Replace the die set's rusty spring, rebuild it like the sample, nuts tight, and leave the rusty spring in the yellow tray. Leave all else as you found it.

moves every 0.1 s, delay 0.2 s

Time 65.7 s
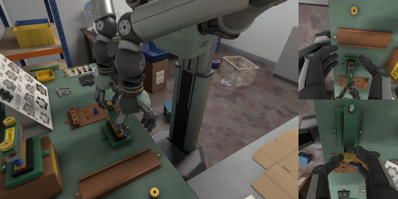C535 R457611408497600498420496439034t500479644i523510642m500530647r477511643e449480460 L489599359503600502413504451052t500536645i523466646m500466647r477466646e554496349

R501499501499549500500t500495500i500506502m500497500r500501501e462533508
R500500502500558500500t500497501m500496500e466535505
R499500502500559500500t500499501r500496500
R500499501500558500500i500501500m500497500r500498500
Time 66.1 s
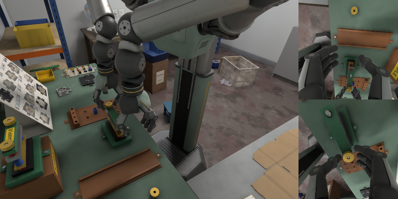C535 R457610408496600499401496490039t500473643i523524646m500529647r477528647e440487462 L489600359503600502413504450052t500536645i523466646m500466647r477466646e554496349

R501499501500559500500t500501501i500501500
R501499501500559501500
R500500501500559501500
R500500501499559500500e491516502
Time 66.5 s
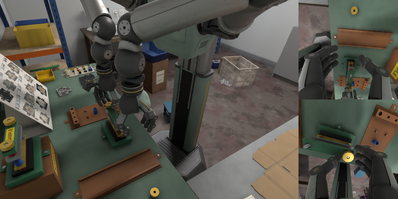C535 R456610408497600503430496571036t500472645i523525647m500526647r477525647e432497463 L489600359503600502413504451052t500536645i523466646m500466647r477466646e554496349

R500500501499559500500
R501499502500559500500
R500499502500559500500e493511504
R500500502500559500500
